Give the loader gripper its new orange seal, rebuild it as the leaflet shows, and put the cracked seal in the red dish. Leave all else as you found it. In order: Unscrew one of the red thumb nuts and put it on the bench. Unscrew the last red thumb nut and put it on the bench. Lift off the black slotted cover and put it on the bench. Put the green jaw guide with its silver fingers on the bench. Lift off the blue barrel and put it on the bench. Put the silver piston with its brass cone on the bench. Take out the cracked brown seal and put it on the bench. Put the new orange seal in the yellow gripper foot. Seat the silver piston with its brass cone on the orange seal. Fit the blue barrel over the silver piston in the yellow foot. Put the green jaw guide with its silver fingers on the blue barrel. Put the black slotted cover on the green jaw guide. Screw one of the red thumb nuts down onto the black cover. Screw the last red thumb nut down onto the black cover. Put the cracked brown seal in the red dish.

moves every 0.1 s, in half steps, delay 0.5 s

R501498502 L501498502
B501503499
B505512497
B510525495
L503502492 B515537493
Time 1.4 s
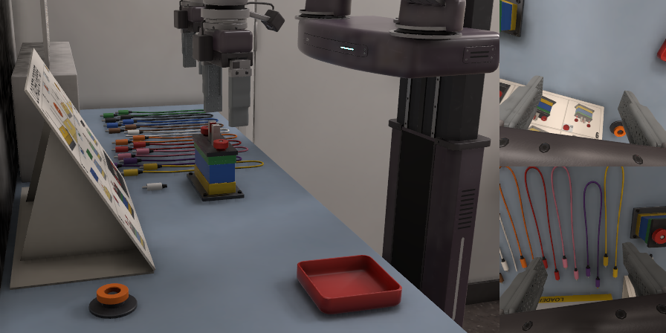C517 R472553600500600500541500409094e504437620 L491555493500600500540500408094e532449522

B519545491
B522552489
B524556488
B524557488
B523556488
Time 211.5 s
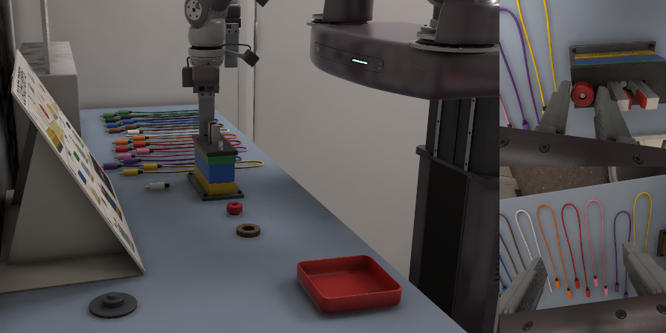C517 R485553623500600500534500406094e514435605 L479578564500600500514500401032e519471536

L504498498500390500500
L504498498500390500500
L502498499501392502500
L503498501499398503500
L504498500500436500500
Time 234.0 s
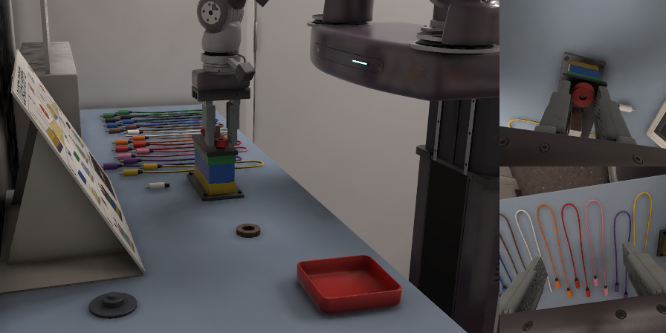C517 R485553623500600500534500406094e514435605 L487578538500600500409500458032e521461522

L504498498500390500500
L504498498500392500500
L504498498500392500500
L504498498501390502500
L502498499501392502500
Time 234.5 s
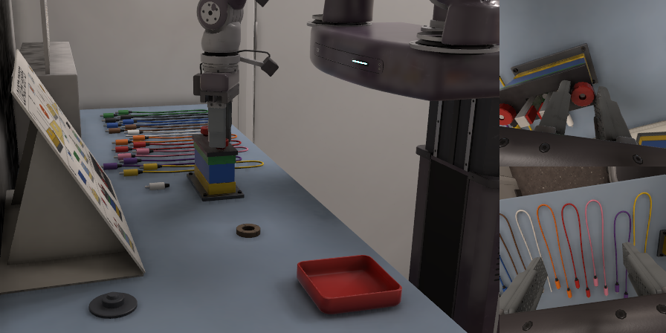C517 R485553623500600500534500406094e514435605 L487578538500600500490500401032e520461522

L504498498500390500500
L504498498500390500500
L504500498498390501500
L502500499498392501500
L503498501501392502500
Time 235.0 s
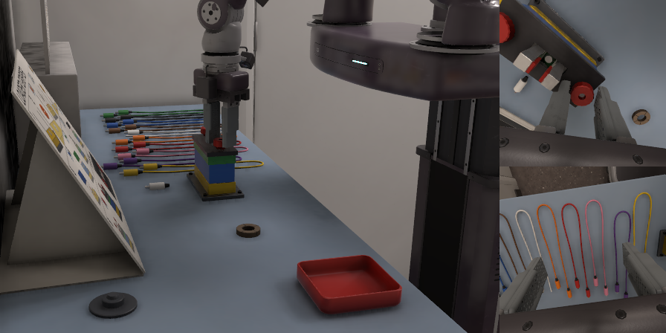C517 R485553623500600500534500406094e514435605 L487578538500600500580500440032e521461522

L503498501501390502500
L504498498500414500500
L504498498500460500500
hold
hold
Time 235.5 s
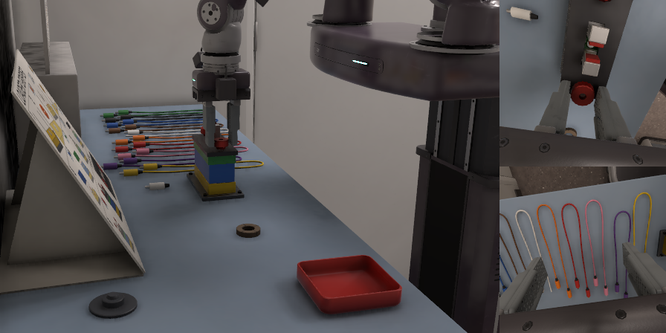C517 R485553623500600500534500406094e514435605 L487578538500600500593500538032e520461522

L502498499500500500492
hold
hold
hold
L502498499500526500496
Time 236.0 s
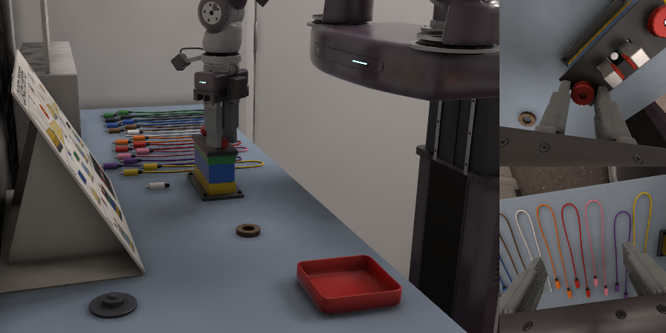C517 R485553623500600500534500406094e514435605 L487578538500600500563500577032e521460522

L502498499500570500500
L502498499500600500500
L502498499500608500500
L502498499500610500500
L502498499500608500500
L503498501502608499500
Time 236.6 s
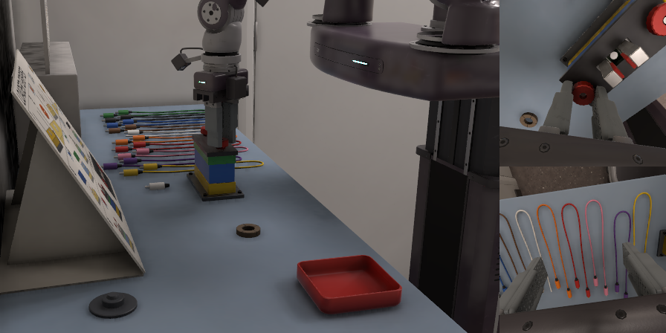C517 R485553623500600500534500406094e514435605 L487578538501600500569500572027e521461522

L503498501502610499500
L504498500500610500500
Re498500501 L504498500500608500500e505506497
L504498500501608497500
L504498500501610497500
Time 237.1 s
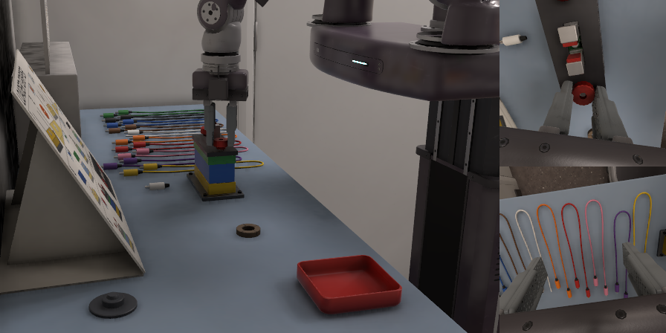C517 R485553623500600500534500406094e514435605 L487578538500600499598500482027e521461522

L504498500500608500500
L506498499500608500500
L506498499500610500500
L506498499499610498500
L505498497499608498500
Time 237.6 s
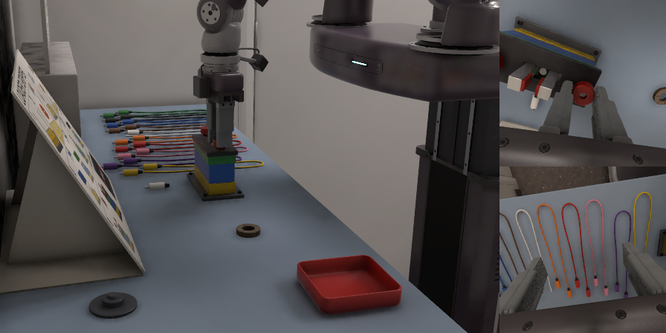C517 R485553623500600500534500406094e514435605 L486578538500600500535500406027e521461522

L505498497500610500500
L505498497500610500500
L505498497499608498500
L505498497499610498500
L504498495500610500500
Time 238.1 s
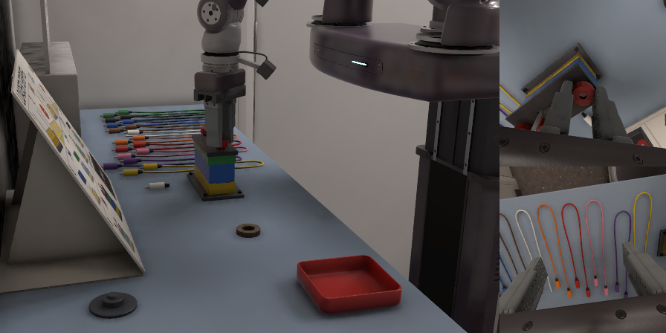C517 R484553623500600500534500406094e514435605 L486578538500600500438500421027e521461522

L504498495500610500500
L504500495500608500500
L503500496500608500500
L503500496500608500500
L503500496500608500500
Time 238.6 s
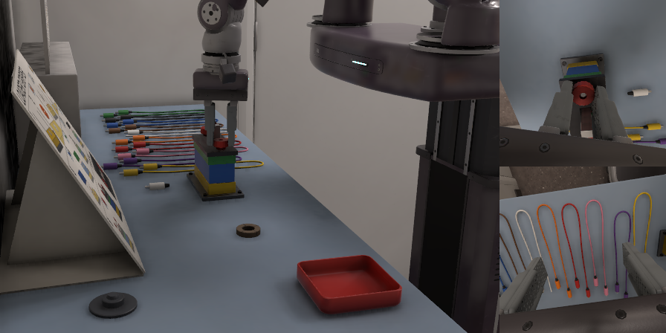C517 R485553623500600500534500406094e514435605 L487578539500600500401500513027e521461522

L503498496500608500500
L503498496500584500500
L501498497500542500500
hold
hold
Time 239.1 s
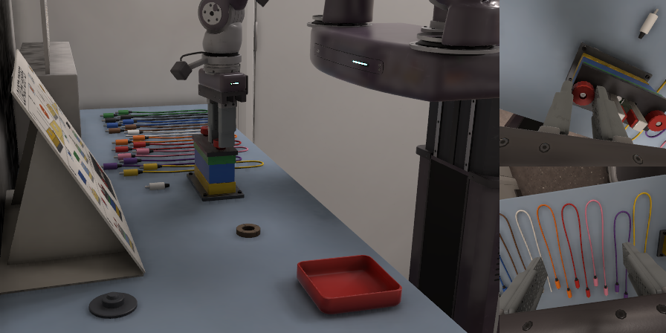C517 R485553623500600500534500406094e514435605 L487578538500600500460500592027e521461522

L502498499
L502498499500500500510
L502498499500500500505
hold
hold
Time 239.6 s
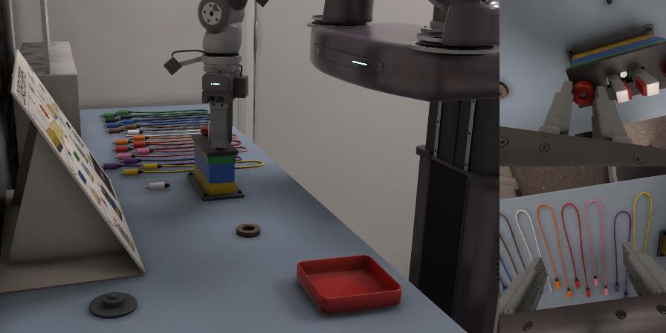C517 R485553623500600500534500406094e514435605 L487578538500600500519500598027e521461522

L502500499500476500500
L502500499500432500500
L502498499498400501500
L504498498498392501500
L504498498501392502500
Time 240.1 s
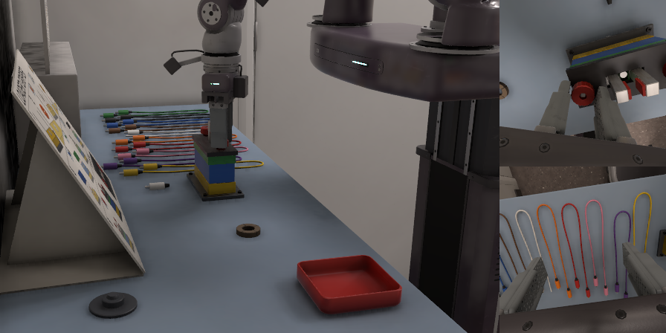C517 R485553623500600500534500406094e514435605 L487578538501600500518500598032e521461522

L502498499501392502500
L500498500500388500500
L502498499500390500500
L502498499500392500500
L502500499500390500500
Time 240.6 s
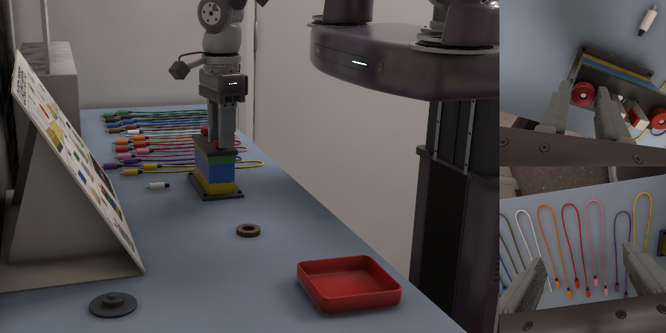C517 R485553623500600500534500406094e514435605 L487578538500600500447500585032e521461522

L502500499500390500500
L502498499500390500500
L502498499500392500500
L501498497500392500500
L501498497500390500500
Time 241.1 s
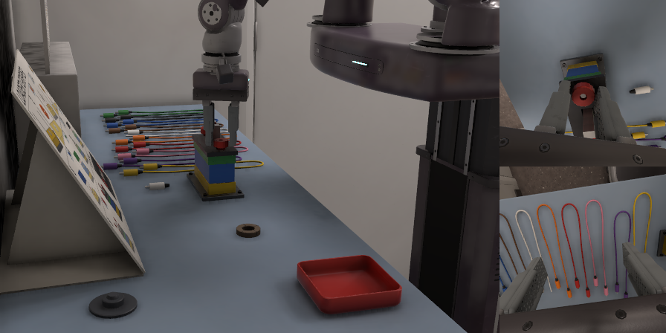C517 R485553623500600500534500406094e514435605 L487578538500600500400500498032e521461522

L503498496500392500500
L504500498500392500500
L504500498500390500500
L502498499500390500500
L504498498500390500500
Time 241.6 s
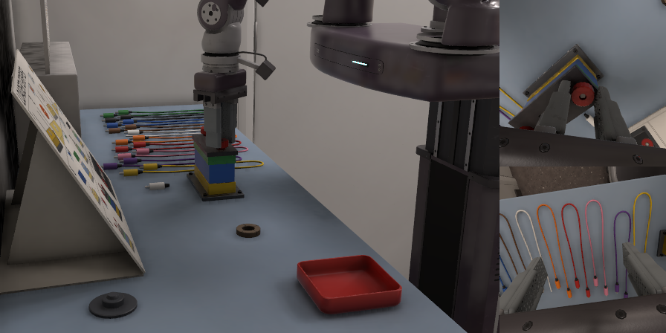C517 R485553623500600500534500406094e514435605 L487578538500600500451500413032e521461522

L504498498499390503500
L504498498499390503500
L504498498500390500500
L504498498500392500500
L502498499501392502500
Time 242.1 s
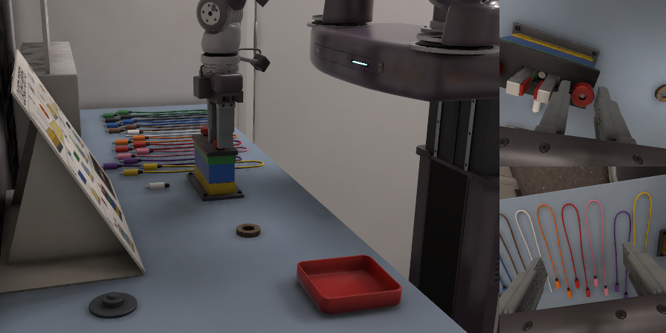C517 R485553623500600500534500406094e514435605 L487578538500600500549500413032e521461522

L502500499501390502500
L504500498500390500500
L504498498500392500500
L503498501500416500500
L503498501500460500500
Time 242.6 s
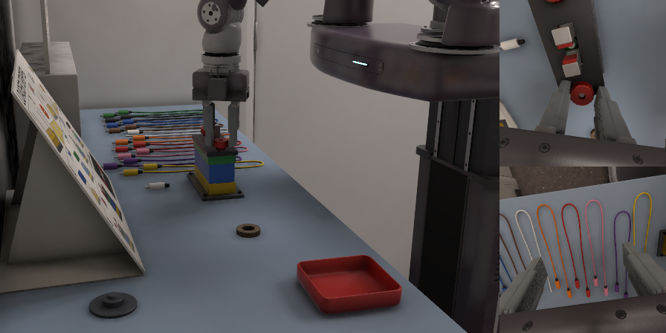C517 R485553623500600500534500406094e514435605 L487578538500600500600500497032e521461522

L502498499498490501500
hold
L504498498500500500492
hold
hold
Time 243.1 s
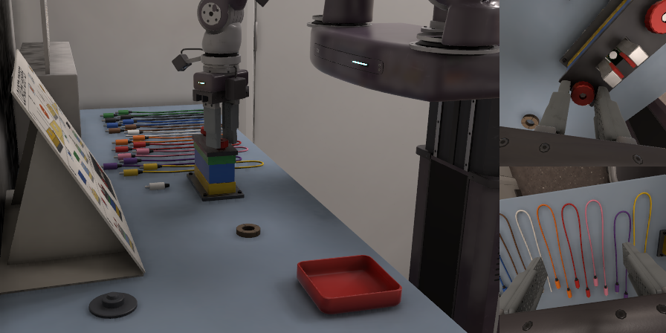C517 R485553623500600500534500406094e514435605 L487578538501600500565499576032e521461522

hold
L502498499501526502500
L502500499500570500496
L502500499500600500500
L502500499502608499500
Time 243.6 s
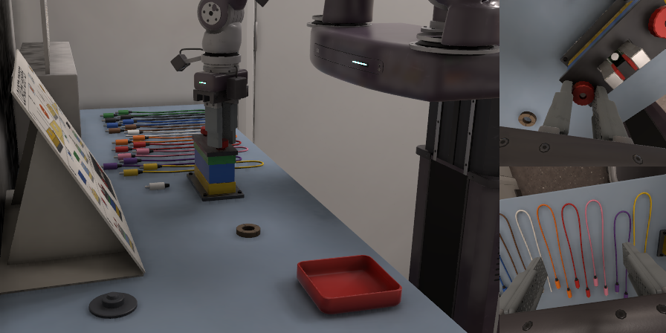C517 R485553623500600500534500406094e514435605 L487578538500600500563500577027e521461522

L502500499502608499500
L502498499500608500500
L502498499500610500500
L503498501500610500500
L504498500500610500500
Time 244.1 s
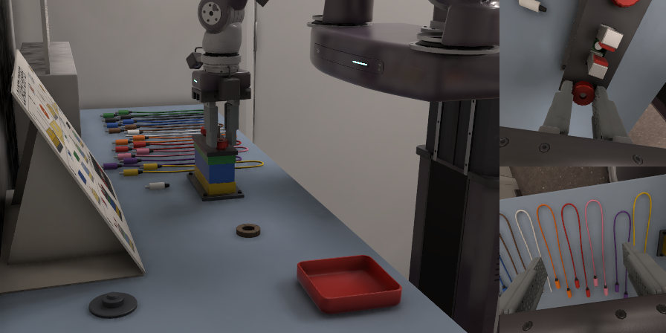C517 R485553623500600500534500406094e513435605 L487578538500600500594500533027e521461522

L504498500499608498500
L504498500499608498500
L504498500499610498500
L504498500501610497500
L504498500499608498500
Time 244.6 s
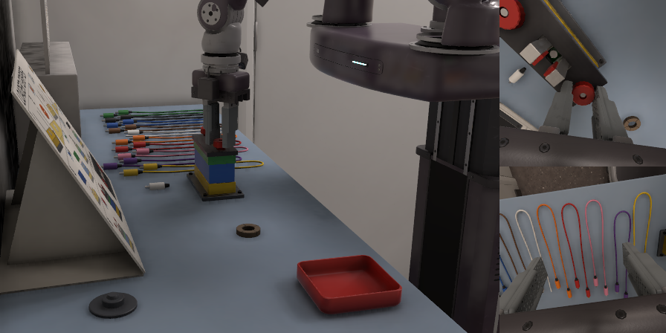C517 R485553623500600500534500406094e514435605 L487578538499600500577500436027e521461522

L504498500500610500500
L504498498500610500500
L504498498500608500500
L505498497500608500500
L505498497499610498500
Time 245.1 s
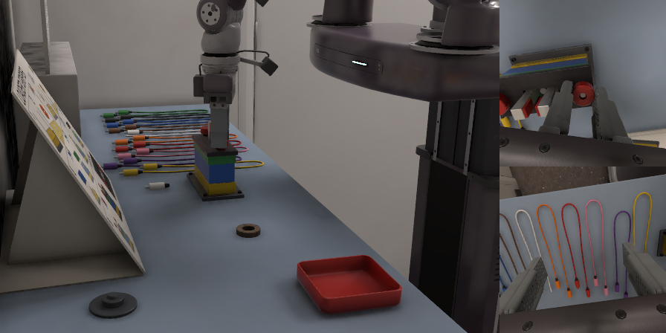C517 R485553623500600500534500406094e514435605 L486578538500600500485500401027e521461522

L505498497499610498500
L505498497500610500500
L504498498500610500500
L504500498500610500500
L504500498500610500500
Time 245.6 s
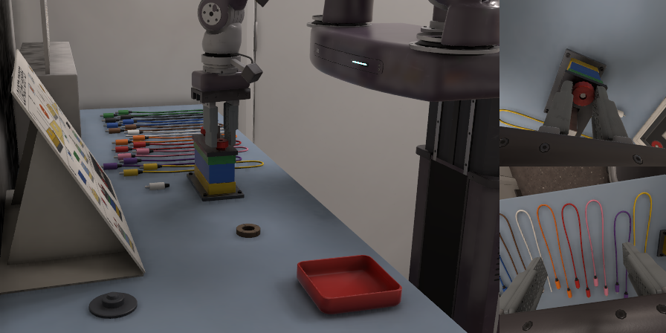C517 R485553623500600500534500406094e514435605 L487578538500600500408500462027e521461522

L504500498500608500500
L504500498500610500500
L503500496500608500500
L503498496500608500500
L504498498500584500500
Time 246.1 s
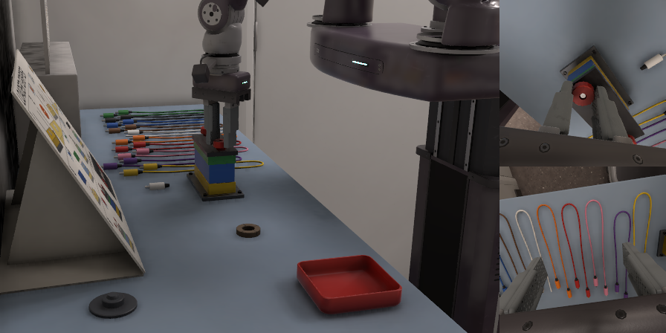C517 R485553623500600500534500406094e514435605 L487578538500600500420500560027e521461523

L504498498500542500500
hold
hold
L504498498500500500510
L504498498500500500505
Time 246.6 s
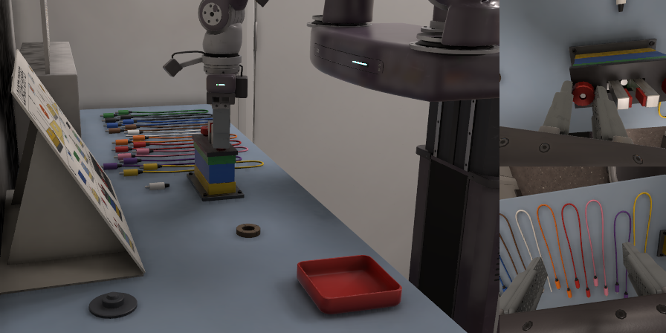C517 R485553623500600500534500406094e513435605 L487578538500600500508500600027e521461522

L502500499500492500500
L500498500500454500500
L502498499500412500500
L502498499500394500500
L502498499500392500500
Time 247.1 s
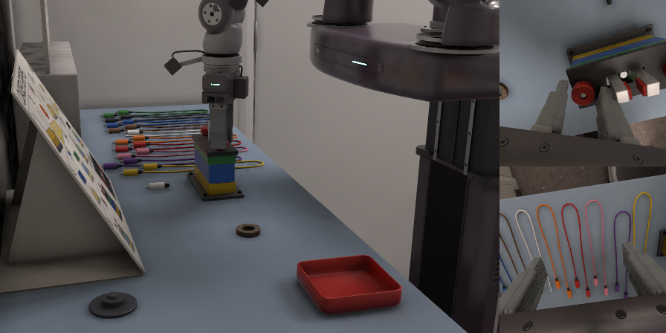C517 R485553623500600500534500406094e514435605 L487578538500600500519500598035e521461522

L502498499500390500500
L502498499498390501500
L502500499498392501500
L502500499500392500500
L502498499500392500500
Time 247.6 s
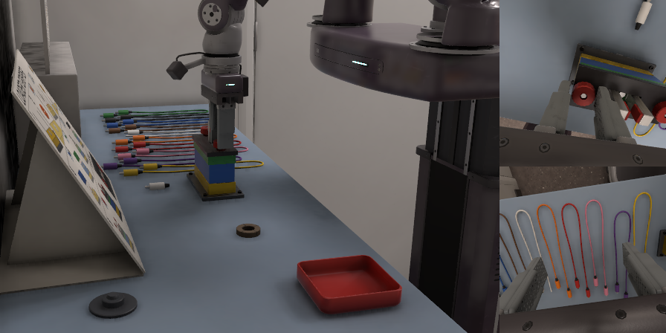C517 R485553623500600500534500406094e514435605 L487578538500600500456500590032e520461522

L502498499500390500500
L502498499500390500500
L502498499500392500500
L502498499500390500500
L501498497500390500500
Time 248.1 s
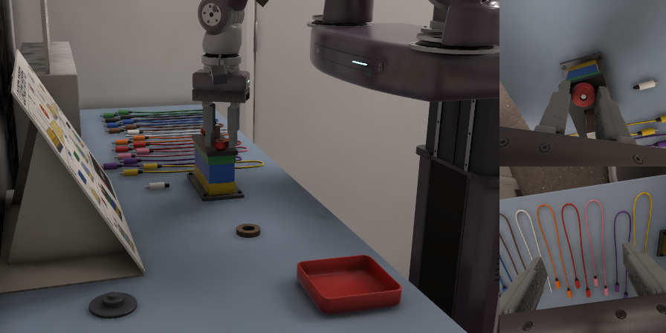C517 R485553623500600500534500406094e514435605 L487578538500600500400500508032e520461523

L501498497501392502500
L504500498499392503500
L504500498500390500500
L503498496500390500500
L501498497500390500500
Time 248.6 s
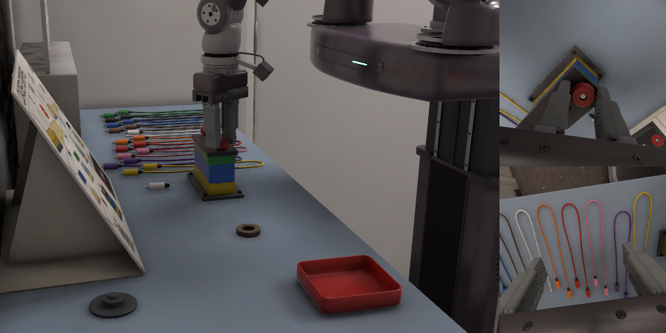C517 R485553623500600500534500406094e514435605 L487578538500600500442500418032e520461523

L502498499500390500500
L504498498500390500500
L504498498501392502500
L504498498501392502500
L504498498500392500500
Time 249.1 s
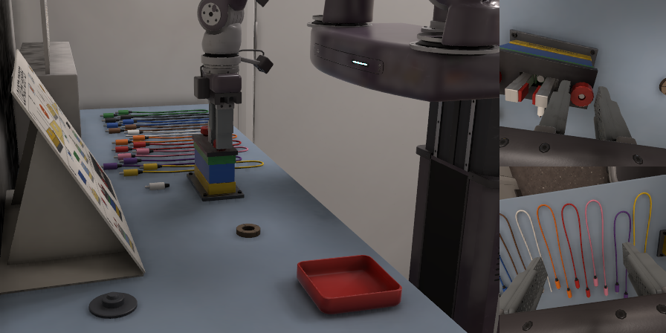C517 R485553623500600500534500406094e514435605 L487578538500600500540500408032e520461522

L502500499500392500500
L503500501498390501500
L504498500498390501500
L504498500501398502500
L502498499501436502500
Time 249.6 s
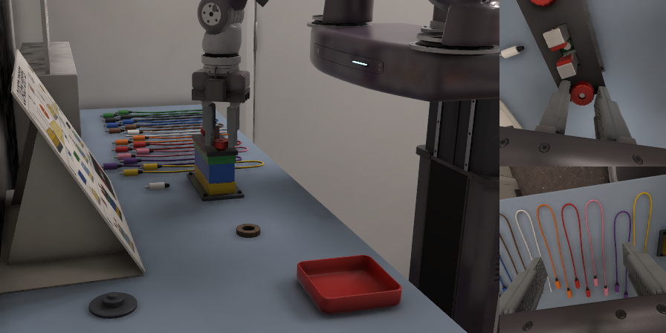C517 R485553623500600500534500406094e514435605 L487578538500600500599500487032e520461522

L502498499500478500500
hold
L502498499500500500487
hold
hold
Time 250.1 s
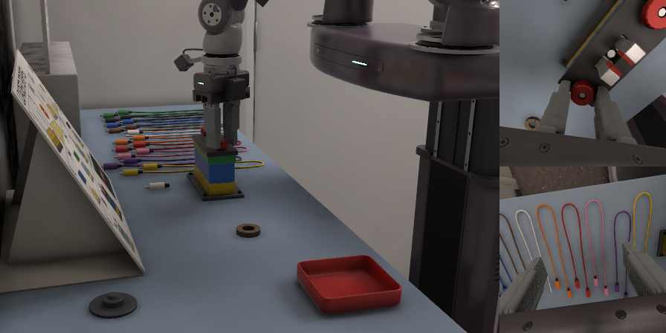C517 R485553623500600500534500406094e514435605 L487578538500600500567500574032e520461522

hold
L504498498500508500500
L504498498500546500490
L504498498500588500500
L502498499500606500500
L502498499500608500500
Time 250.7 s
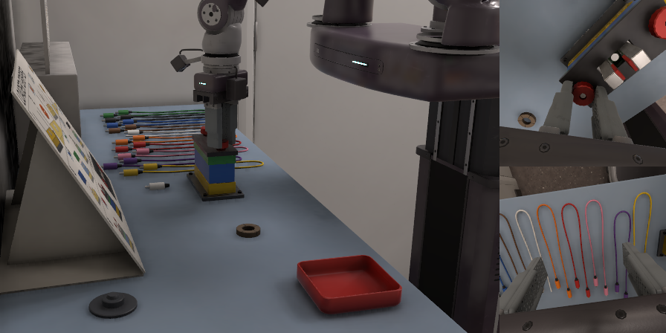C517 R485553623500600500534500406094e514435605 L487578538500600500563500577027e520461522

L502498499500608500500
L502498499500608500500
L504498498500610500500
L504498498500610500500
L504498498499608498500
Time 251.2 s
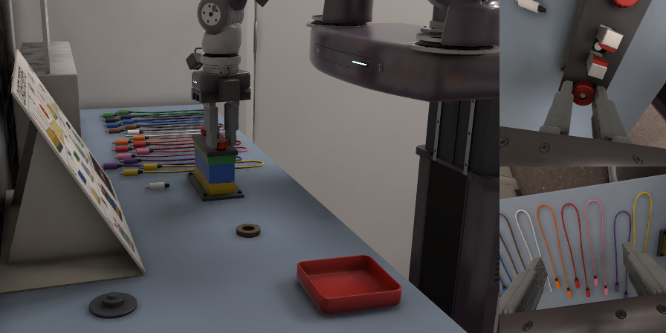C517 R484553623500600500534500406094e514435605 L487578538500600500594500533026e520461522

L504498498499610498500
L504498500499608498500
Re496500502 L504498500499610498500e504506498
L504498500499610498500
L504498498499608498500
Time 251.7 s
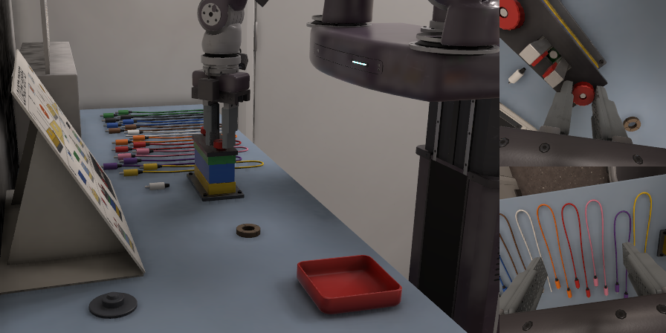C517 R484553623500600500534500406094e514435605 L487578538499600500577500436026e520461522

L504498498499608498500
L504498498500610500500
L504498498500608500500
L505498497500606500500
L505498497500592500500
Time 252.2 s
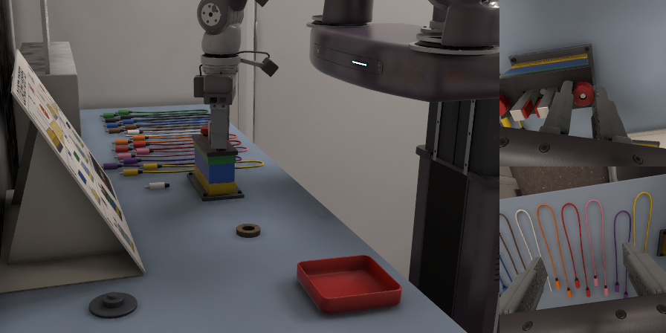C517 R484553623500600500534500406094e513434605 L486578538500600500485500401026e521462522

L504498498500576500500
L504498498500554500500
L504498498500538500500
L504498498500522500500
hold
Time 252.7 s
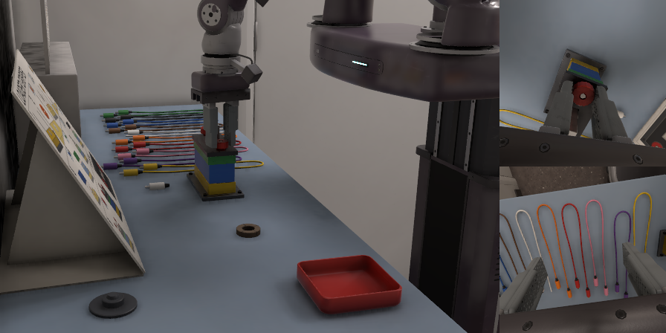C517 R485553623500600500534500406094e513434605 L487578538500600500408500461026e521462522

hold
L504498498500500500510
L504498498500500500507
hold
hold
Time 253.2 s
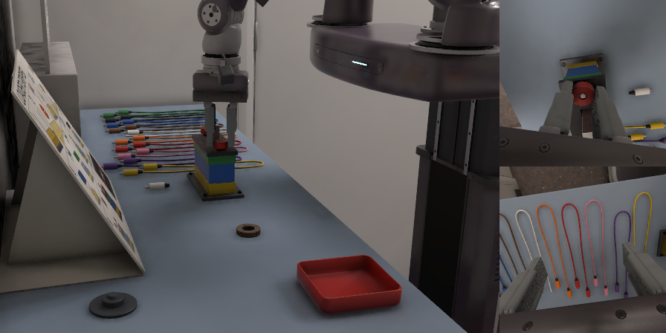C517 R485553623500600500534500406094e513434605 L487578539500600500400500506026e521461522

L502496499
L502480499
L503462496
L507462483500492500500
L513478464500482500506
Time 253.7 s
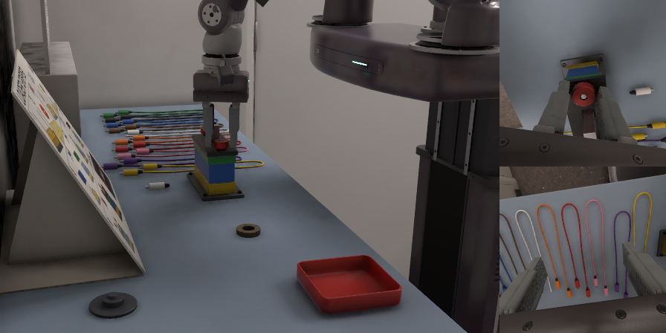C517 R485553623500600500534500406094e513434605 L487578538500600500400500507033e521461522

L519504442500472500500
L524528424499462498505
L525542415499458498500
L528544411498456501505
L528544411498456501500
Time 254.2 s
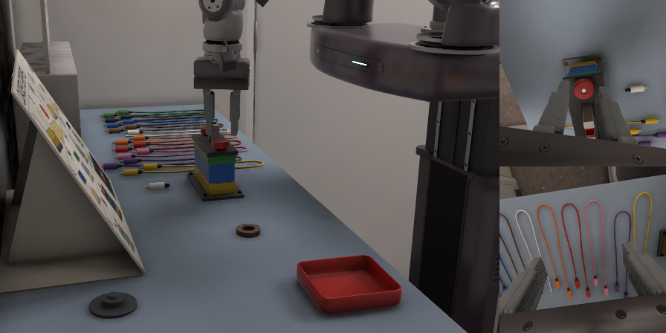C517 R485553623500600500534500406094e513434605 L488572536500600501400500503034e523457520

L530544410500456500504
L529544413500456500500
L525540419498460501500
L519536441498472501500
L512532467498484501500
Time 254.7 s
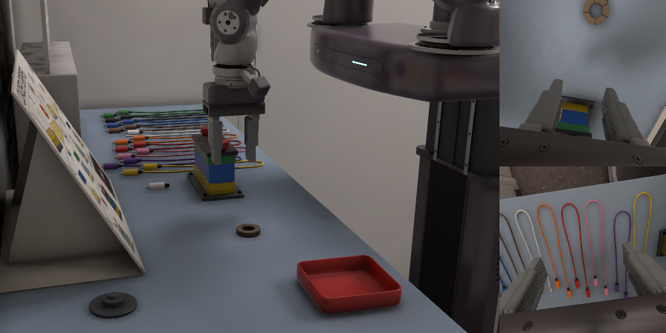C517 R485553623500600500534500406094e513434606 L494581515500600500406500467050e521458510

L506518486498492501500
L504506495
hold
hold
L502512499500500500496
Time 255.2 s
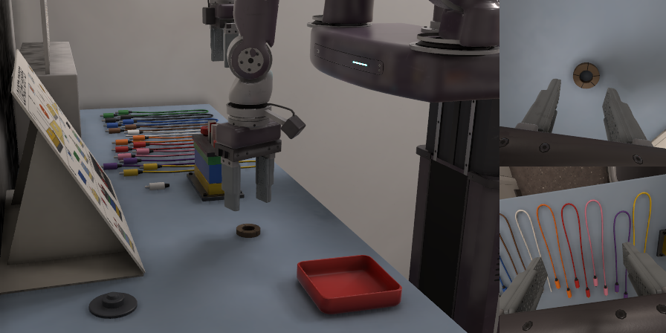C517 R485553623500600500534500406094e513434606 L500592496500600501422501437054e517466496

L502526499500500500493
L502532499
L502530499
L502522499
L502514499
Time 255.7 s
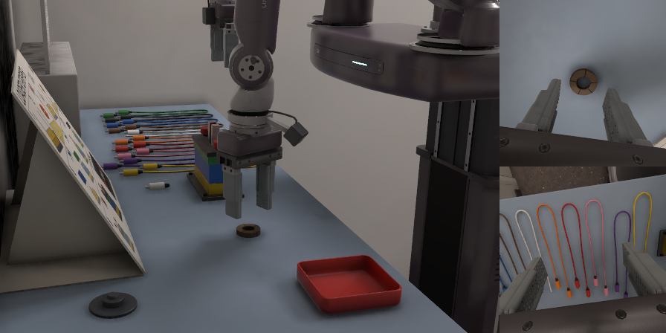C517 R485553623500600500534500406094e513434606 L500594495500600500424500436052e516468495

L502508499
hold
hold
L502498499500500500488
hold
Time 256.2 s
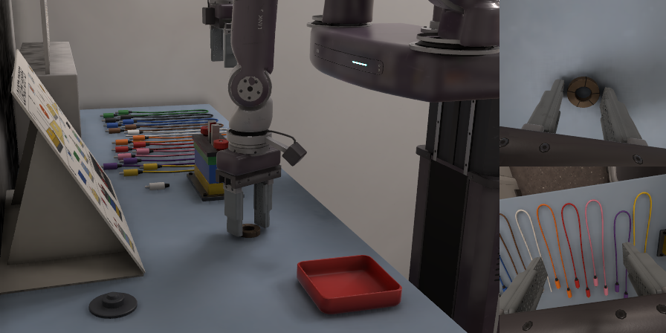C517 R485553623500600500534500406094e513434606 L500602495500600500424500436047e513475495

hold
L504498498
hold
hold
hold
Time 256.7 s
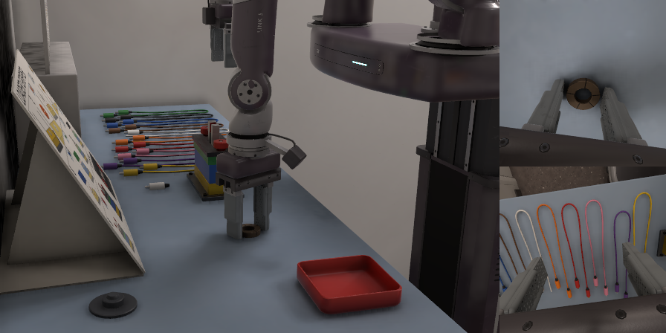C517 R485553623500600500534500406094e513434606 L500602495500600500424500436038e512476495

L507480492500498500500
L515462481500494500500
Re498500501 L530464453501482502500e532466463
Re496500502 L547474426500468500500e549478443
L557480411500462500500e552482432
Re498500501 L558482409500462500500e552484432
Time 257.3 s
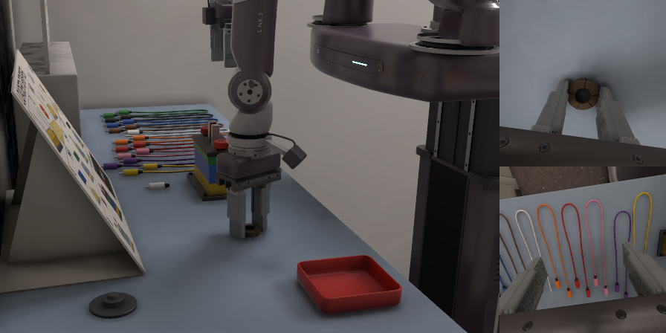C517 R485553623500600500534500406094e513434606 L500602495500600500424500435036e512476495

Re496500502 L555484408499462498500e555486433
L555484406499462498500
L557482407499462498500
L561482409499462498500
L560482412499464498500
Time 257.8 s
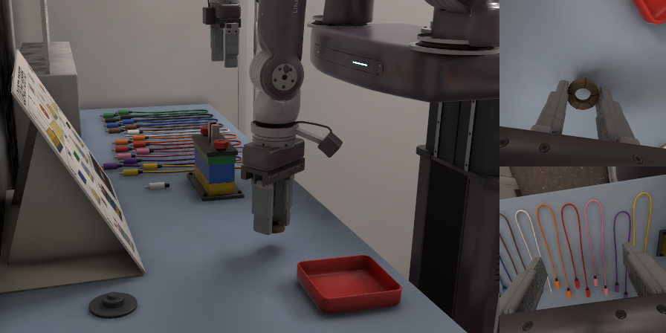C517 R485553623500600500534500406094e513434606 L510594478499600500441500419036e522468483

L554486418497466499500
L540498438497474499500
L524510465499486498500
L510510484
L504504495
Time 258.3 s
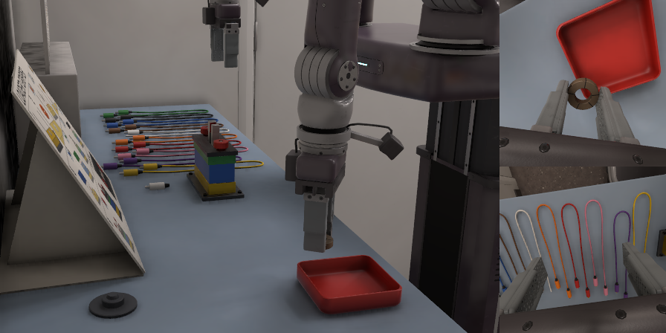C517 R485553623500600500534500406094e513434606 L525589454500600501473501404036e536464465

hold
hold
hold
hold
L500498500
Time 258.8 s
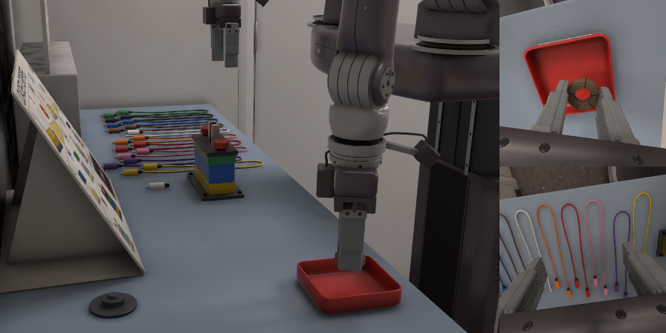C517 R485553623500600500534500406094e513434606 L533590442500600501488501401036e544465456

L498500501
hold
hold
hold
L496518502
